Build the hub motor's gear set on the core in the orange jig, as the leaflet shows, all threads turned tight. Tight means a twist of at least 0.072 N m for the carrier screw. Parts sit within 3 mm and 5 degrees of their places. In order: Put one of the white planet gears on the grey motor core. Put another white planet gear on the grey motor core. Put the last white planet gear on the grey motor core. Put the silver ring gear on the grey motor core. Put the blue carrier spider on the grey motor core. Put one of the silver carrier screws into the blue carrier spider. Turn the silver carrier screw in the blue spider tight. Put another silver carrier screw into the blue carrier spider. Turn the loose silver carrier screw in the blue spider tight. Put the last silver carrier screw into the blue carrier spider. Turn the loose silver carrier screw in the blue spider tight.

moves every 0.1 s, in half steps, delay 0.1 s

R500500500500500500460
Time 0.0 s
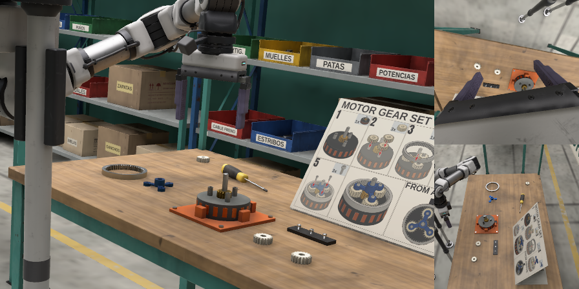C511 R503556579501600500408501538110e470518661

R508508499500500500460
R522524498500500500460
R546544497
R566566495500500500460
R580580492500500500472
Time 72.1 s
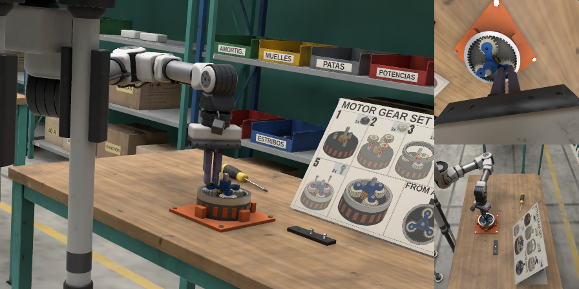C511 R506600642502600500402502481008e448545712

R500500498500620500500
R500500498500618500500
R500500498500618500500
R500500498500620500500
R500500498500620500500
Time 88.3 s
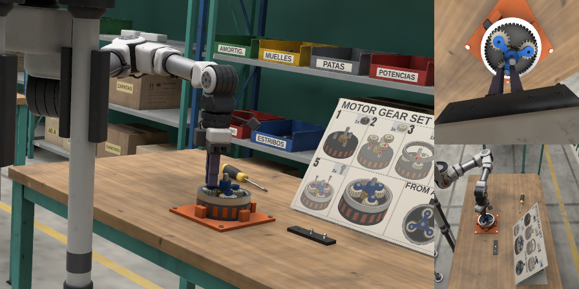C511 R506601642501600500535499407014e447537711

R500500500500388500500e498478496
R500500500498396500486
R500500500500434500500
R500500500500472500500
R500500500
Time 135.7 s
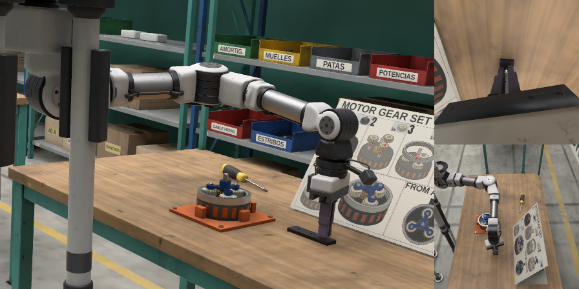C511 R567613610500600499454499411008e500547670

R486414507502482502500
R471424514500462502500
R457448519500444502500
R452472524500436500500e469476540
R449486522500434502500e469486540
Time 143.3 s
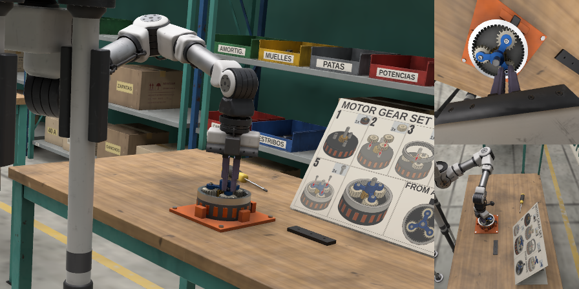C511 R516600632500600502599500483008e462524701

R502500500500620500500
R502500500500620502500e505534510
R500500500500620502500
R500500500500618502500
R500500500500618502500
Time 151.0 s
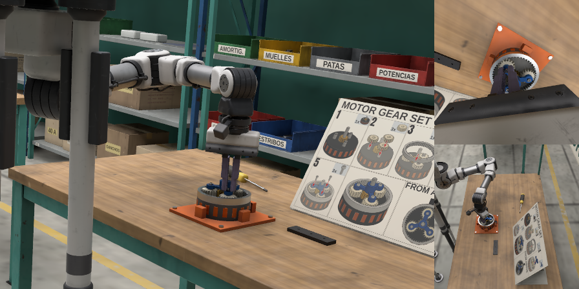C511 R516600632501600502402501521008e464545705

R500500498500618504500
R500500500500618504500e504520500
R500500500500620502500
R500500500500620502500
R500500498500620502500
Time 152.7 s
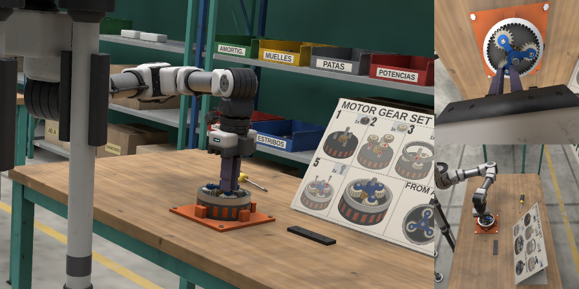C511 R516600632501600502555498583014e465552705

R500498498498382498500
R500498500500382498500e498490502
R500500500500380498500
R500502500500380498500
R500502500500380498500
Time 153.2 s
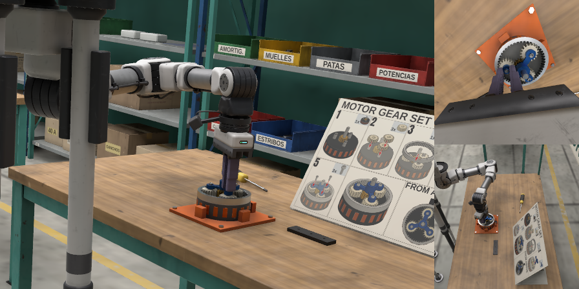C511 R516600632501600502452499587014e465549705

R500500500500382498500
R500498500500382498500
R500498500500380498500
R500500500498380498500
R500500500500380498500
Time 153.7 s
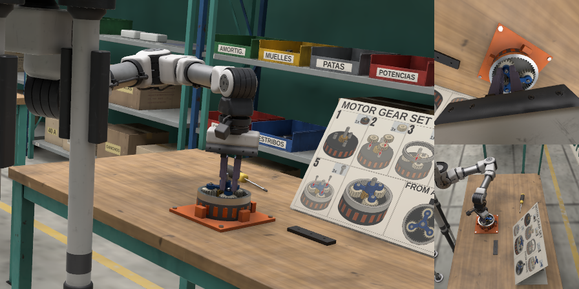C511 R516600632501600502400501496014e464544705

R500500500500382498500e498486498
R500500500500382498500
R500500500500380498500
R500500500500380498500
R500500500500380498500
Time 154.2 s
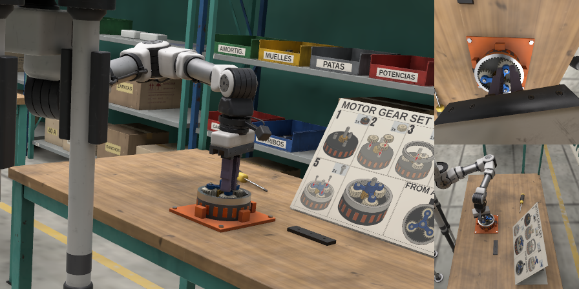C511 R516600632501600502458502409014e463538704

R500500500500382498500
R500500500500382498500e496478496
R500500500500380498500
R500500500500380498500
R500498502500380498500
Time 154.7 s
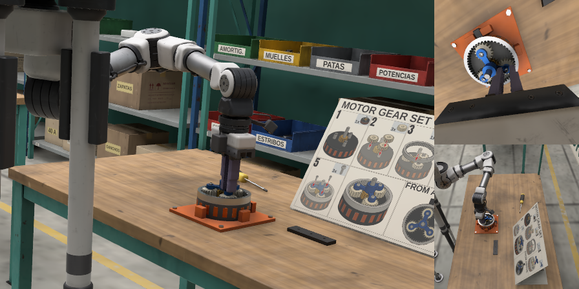C511 R516600632501600501562501421014e462532703

R500500500500382498500
R500500500500384498500e497472490
R500500500500392500486
R500500500500430500500
R500500500500480500500
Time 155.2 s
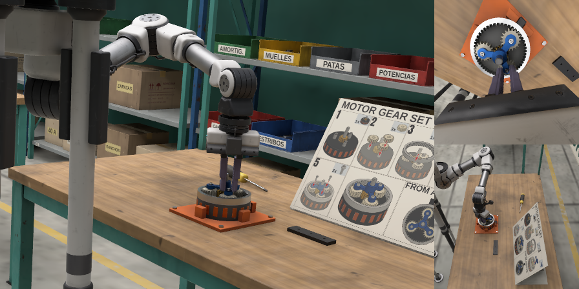C511 R516600632501600501599499516014e461523700

R500500500500542500500
R500500500500592502500
R498500500500616502500
R500500500500620502500
R500500500500618502500e505538512
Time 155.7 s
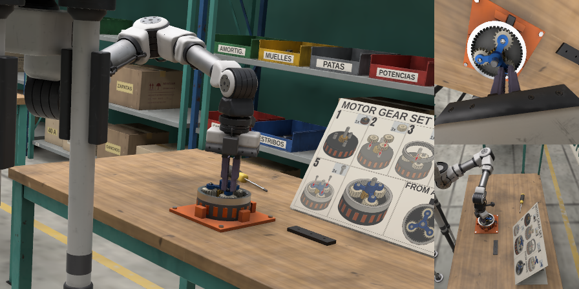C511 R516600632501600502596500473008e462526701

R500500500500618502500
R500500500498620502500
R500500500500620502500
R500500500500618502500
R500500500500618502500
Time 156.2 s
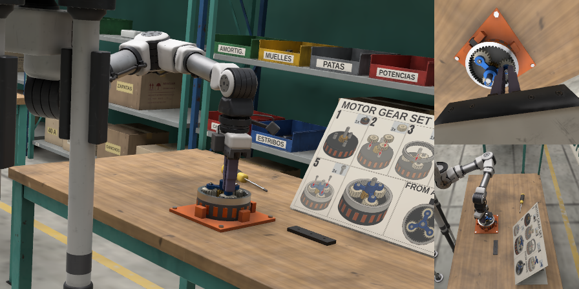C511 R516600632501600502519501402008e463535704

R500500500500620502500
R500500500500620502500e504530504
R500500498500620502500
R500500498500620502500
R500500498500620502500
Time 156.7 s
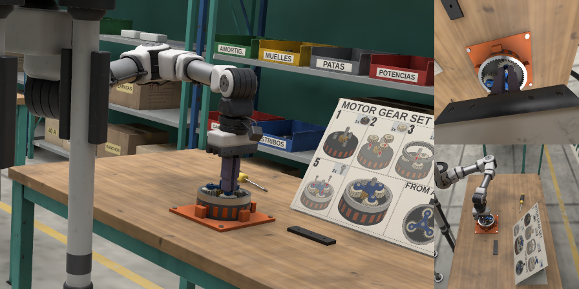C511 R516600632501600502421502438008e464541705

R500500500500618504500
R500500500500618504500
R500500498498620502500e502526502
R500500498498620502500
R500500498500620502500
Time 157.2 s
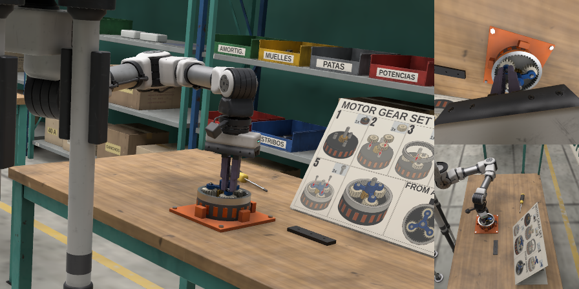C511 R516600632501600502409500542008e464547705

R500500498500620502500
R500500498500618502500
R500500498500618502500
R500500498500620502500e504522500
R500500498500618502500
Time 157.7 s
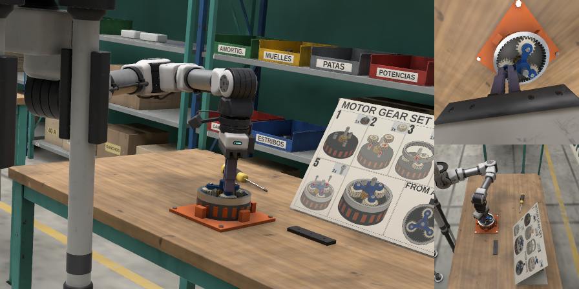C511 R516600632501600502496498600008e465550705

R500500498500608502510
R500500498500570502506
R500500498500528500500
R500500498498506500500
hold
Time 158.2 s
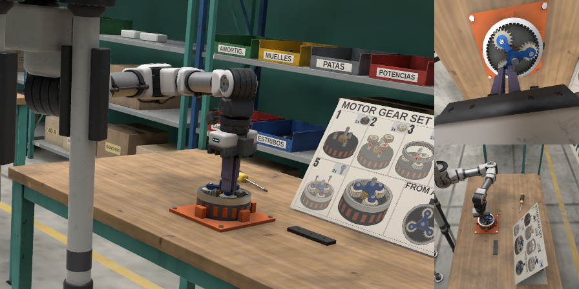C511 R516600632501600502566498575008e465553705

hold
hold
hold
R498498502502452500500
R498498502502402498500
R500500500500382498500
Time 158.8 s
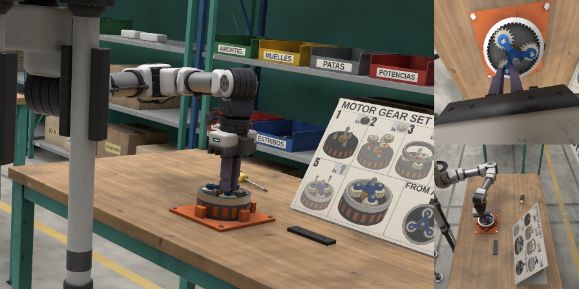C511 R516600632501600502556498583014e465553705

R500500500500382498500e500496500
R500500500500380498500
R500500498500380498500
R500500500500380498500
R500500500500382498500
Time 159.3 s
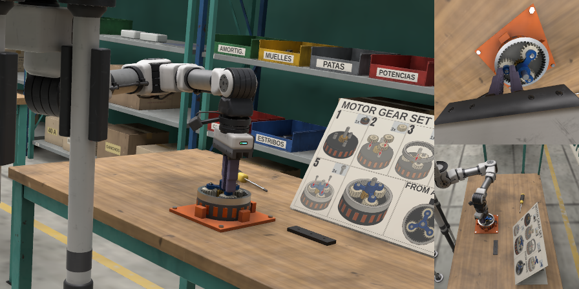C511 R516600632501600502451499587014e465550705

R500500500500382498500
R500500500500380498500e498488500
R500500500500380498500
R500500500500380498500
R500500500500382498500
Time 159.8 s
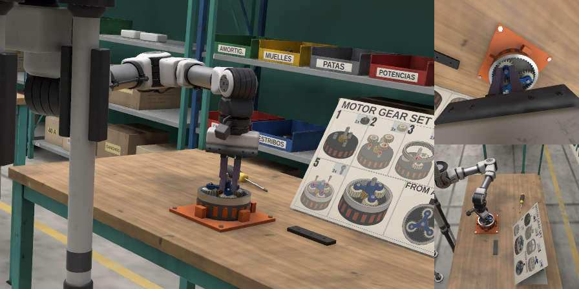C511 R516600632500600502400501496014e464546705

R500500500500382498500e496490502
R500500500500380498500
R500500500500380498500
R500500500500380498500
R500500500500382498500
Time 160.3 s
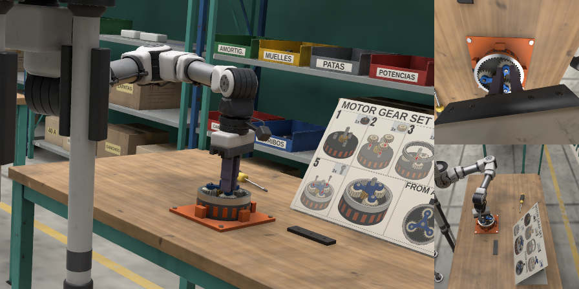C511 R516600632500600502458502409014e464541705

R500500500500382498500e498480496
R500500502502380498500
R500500502500380498500e498482496
R500500500500382498500
R500500500500382498500
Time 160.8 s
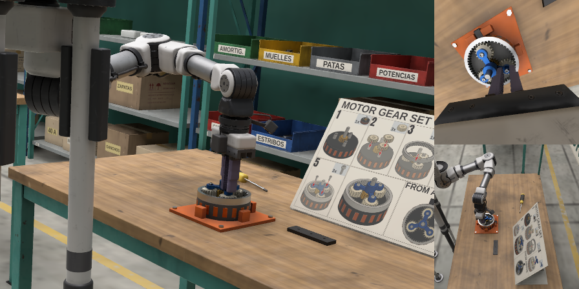C511 R516600632501600502562501421014e463535704

R500498500500380498500
R500498500500382498500e497474492
R500500500500392498486
R500500500500430500500
R500500500500480500500
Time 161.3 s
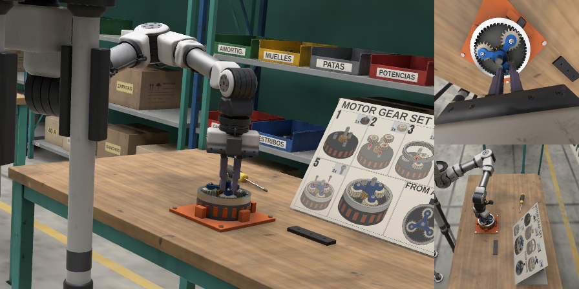C511 R516600632501600501599499516014e462528702

R500500500500542500500
R500500500500592502500e505530508
R500500500500614502500
R500500500500618502500
R500500500500620502500
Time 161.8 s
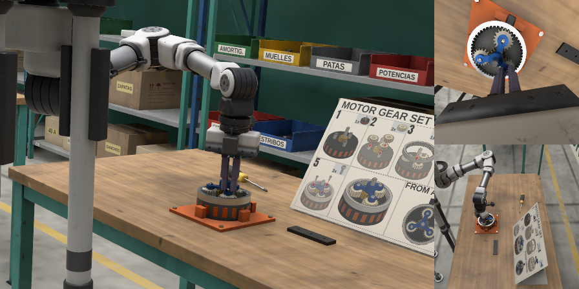C511 R516600632500600501596500473008e463532703

R500500500500620502500
R500500500500620502500
R500502500500620502500
R500500500500618502500e502526504
R500500500498618502500
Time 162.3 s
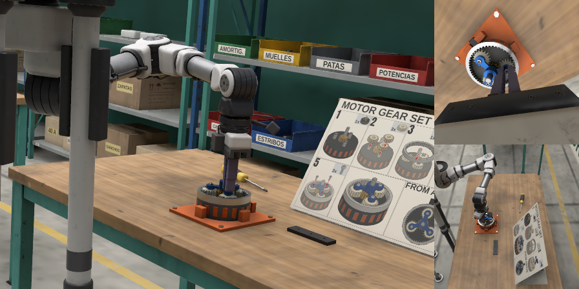C511 R516600632501600502519502402008e463537704

R500502500498620502500
R500502500500620502500
R500502500500620502500
R500502500500618502500
R500502500500618502500
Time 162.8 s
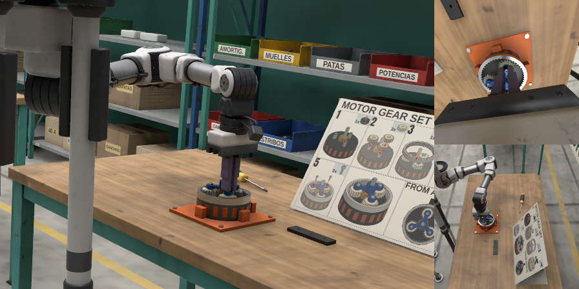C511 R516600632501600502421502439008e464543705

R500502500500620502500e504520500
R500502500500620502500
R500502500500620502500
R500502498500620502500
R500502498500618502500
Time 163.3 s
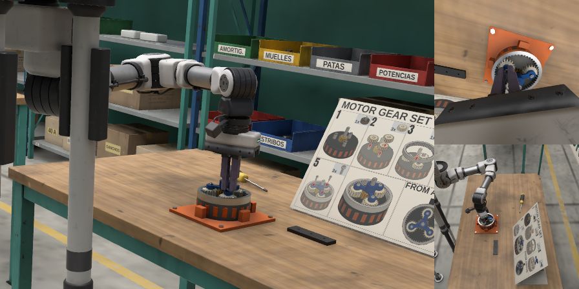C511 R516600632501600502409500542008e464547705

R500502500500618502500e502518500
R500502500500620502500
R500502500500620502500
R500502498500620502500
R500502498502618502500
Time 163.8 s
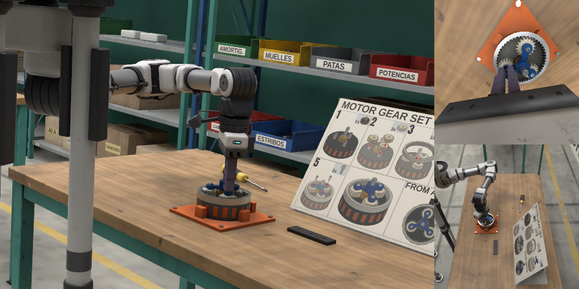C511 R516600632501600501497499600008e465551705

R500502498502608502510e506516498
R500502500500570502506
R500502500500528502500
R500502500500506500500
hold
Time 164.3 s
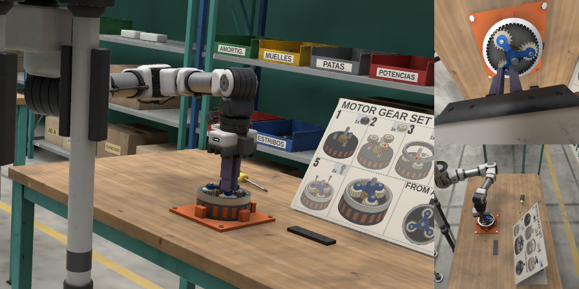C511 R516600632501600502566498575018e465553705

hold
hold
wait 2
R500500498500454500500
R500500498500406498500
R500500500500386498500
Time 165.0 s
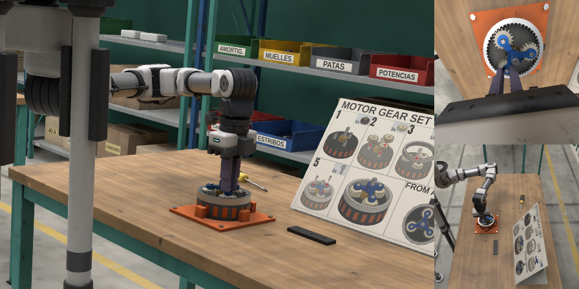C511 R516600632501600502556498583014e465553705

R500500502500386498500
R500500500500386498500
R500500500500386498500e500496500
R500500500500386498500
R500500500500386498500
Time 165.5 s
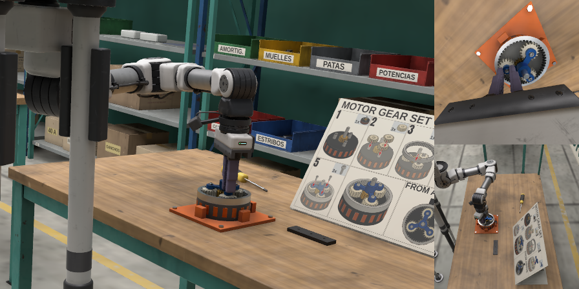C511 R516600632501600502456499590014e465550705

R498500500500386498500
R500500500498386498500
R500500500498386498500
R500500500500384498500
R500500500500384498500
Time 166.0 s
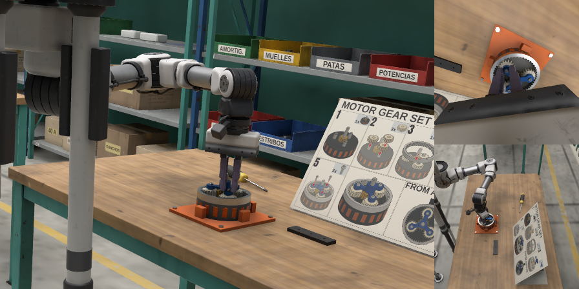C511 R516600632501600501400501506014e464546705

R500500500500386498500e498490500
R500500500500386498500
R500500500500386498500
R500500500500386498500
R500500500500386498500
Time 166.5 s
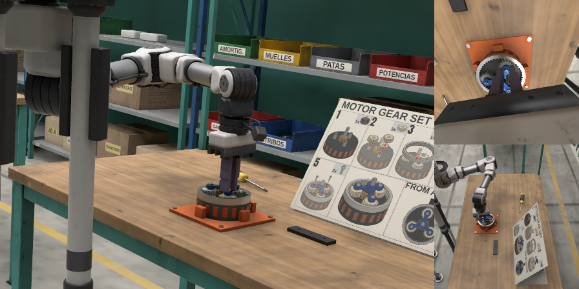C511 R516600632501600502446502416014e464542705

R500500500500386498500e498484498
R500500500500386498500
R500500500500386498500
R500500502500386498500
R500500500500388498500e498484498
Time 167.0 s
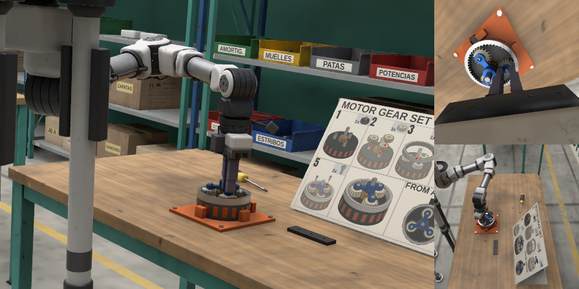C511 R516600632501600502546501411014e463537704

R500500500500396498487
R500500500500432500500
R500500500500472500500
hold
hold
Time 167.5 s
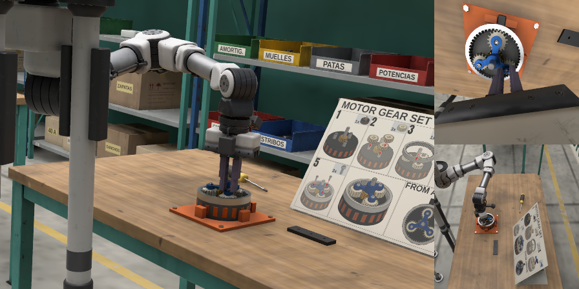C511 R516600632501600502593500464014e463533703

hold
hold
hold
R500500500500542502500
R500500500500586502500
R500500500500604502500
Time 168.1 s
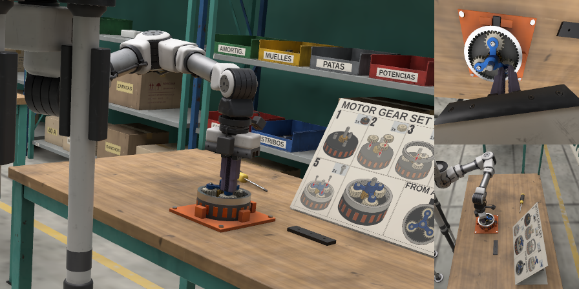C511 R516600632500600502584501446008e463534703

R500500500500606502500
R500500500500606502500
R500500500498606502500e502528504
R500500500498606502500
R500500500500606502500
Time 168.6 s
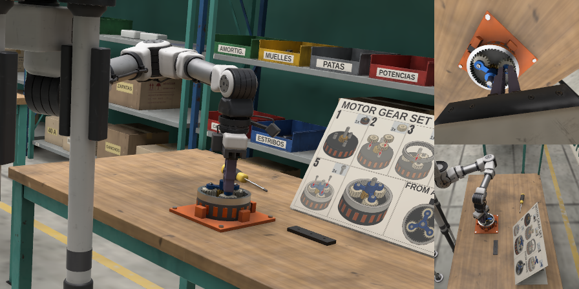C511 R516600632500600502502502400008e464539704

R500500500500604500500
R500500498500604502500
R500500498500606502500
R500500498498606502500
R500500498498606502500e500520502
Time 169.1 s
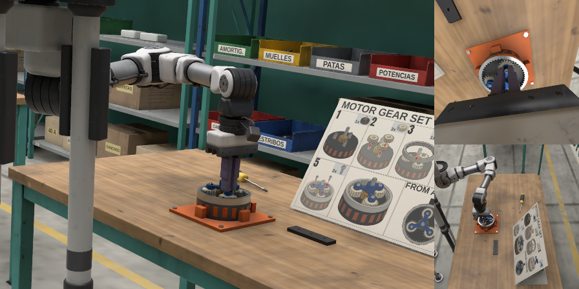C511 R516600632501600502419502442008e464543705

R500500498500606502500
R500500498500606502500
R500500498500606502500
R500500498500606502500
R500500498500606502500e504520500
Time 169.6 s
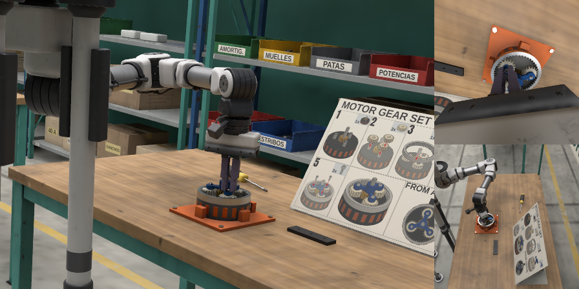C511 R516600632501600502406501535008e464547705

R498500498500606504500
R500500498500600502500
R500500500500492500500
R500500500500450498500
R500500500
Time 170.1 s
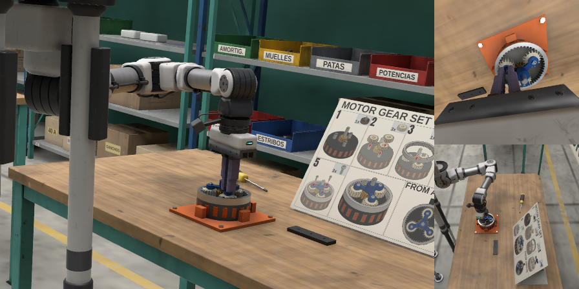C511 R516600632501600502432499574008e465549705

hold
hold
R502500500500542502500
R502500500500582502500
R502500498500600502500e502518502
R500500498500602502500
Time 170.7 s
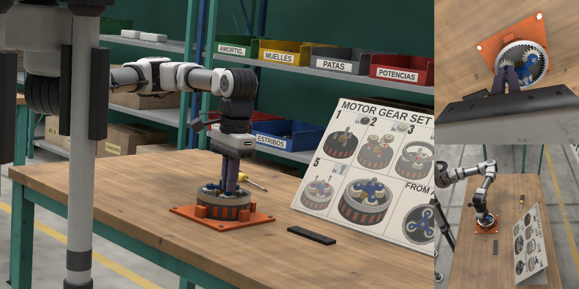C511 R516600632501600502454499589008e465549705

R500500498500602502500
R502500498498600502500
R502500498498600502500
R500500498498592500510
R500500498500560500505
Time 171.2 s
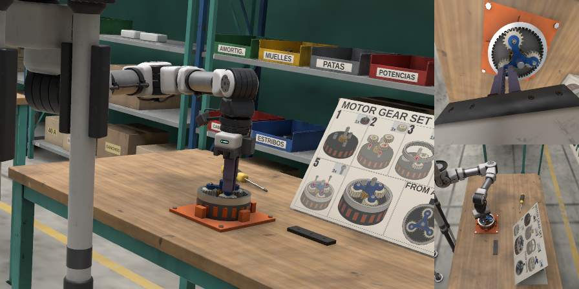C511 R516600632500600502543498590009e465552705

R500500498500524500500
R500500498500506500500
Re502508502
hold
R500500502
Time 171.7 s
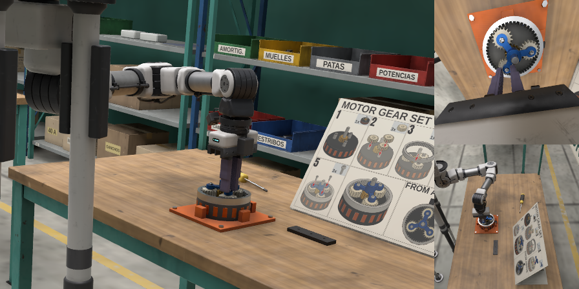C511 R516601631501600502566498575013e466553705

hold
hold
hold
R500480500
R500454498500500500540
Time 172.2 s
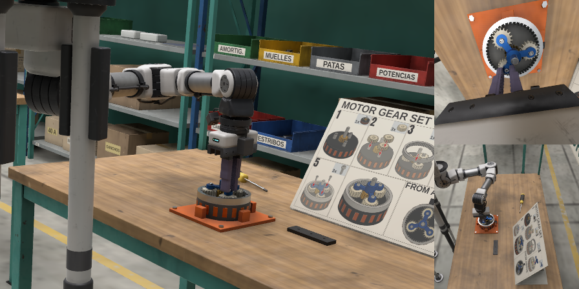C511 R516600632501600502566498575014e465553705

R500424494500500500540
R501406492500500500540e507432489
R503404488500500500540e503412486
R505416486500500500539e505426484
R503438488
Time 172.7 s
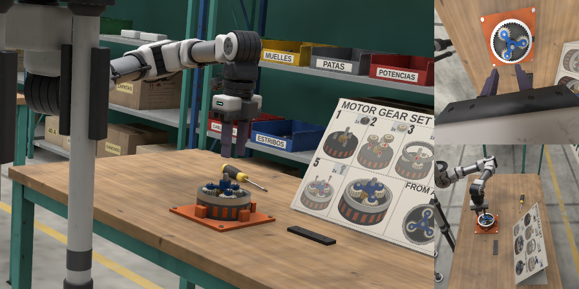C511 R517579630501600502566498575043e467539703

R501460492
R502480496
hold
R500500500
hold
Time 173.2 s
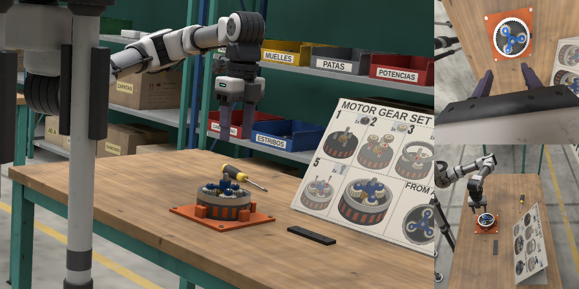C511 R517571628501600502566498575061e468532700

hold
hold
hold
hold
hold
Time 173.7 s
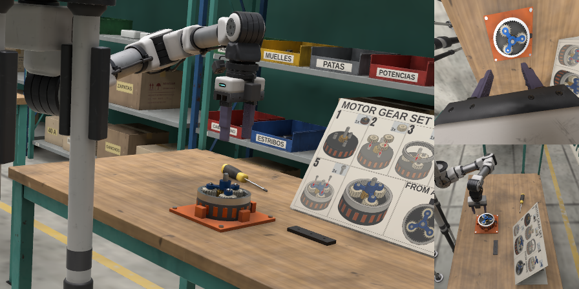C511 R517571628501600502566498575061e468532700

hold
